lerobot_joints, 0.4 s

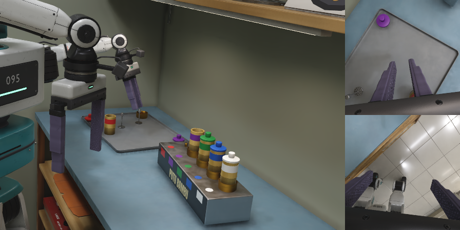R joints 149 19 -135 98 -36 74 -133, 424 -121 261, 0 0 -100, 0 -100 0, 128. L joints 100 133 -85 95 98 -86 -36, 169 680 136, 38 0 -93, 2 -100 0, 28. Torso joints 376. Base. Camera 911 -870 637, -34 89 -29, 92 38 9
{"right_j1.pos": 148.7, "right_j2.pos": 18.9, "right_j3.pos": -135.0, "right_j4.pos": 97.7, "right_j5.pos": -35.9, "right_j6.pos": 73.7, "right_j7.pos": -132.7, "right_grip.pos": 100, "left_j1.pos": 100.4, "left_j2.pos": 132.9, "left_j3.pos": -84.5, "left_j4.pos": 95.4, "left_j5.pos": 97.5, "left_j6.pos": -86.1, "left_j7.pos": -36.4, "left_grip.pos": 22, "t1.pos": 376.4, "forward.pos": 0.0, "left.pos": 0.0, "turn_left.pos": 0.0}

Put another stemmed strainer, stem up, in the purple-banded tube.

{"right_j1.pos": 148.7, "right_j2.pos": 18.9, "right_j3.pos": -135.1, "right_j4.pos": 97.7, "right_j5.pos": -35.9, "right_j6.pos": 73.7, "right_j7.pos": -132.7, "right_grip.pos": 100, "left_j1.pos": 103.7, "left_j2.pos": 137.0, "left_j3.pos": -84.9, "left_j4.pos": 78.4, "left_j5.pos": 100.2, "left_j6.pos": -87.4, "left_j7.pos": -57.5, "left_grip.pos": 22, "t1.pos": 375.7, "forward.pos": 0.0, "left.pos": 0.0, "turn_left.pos": 0.0}
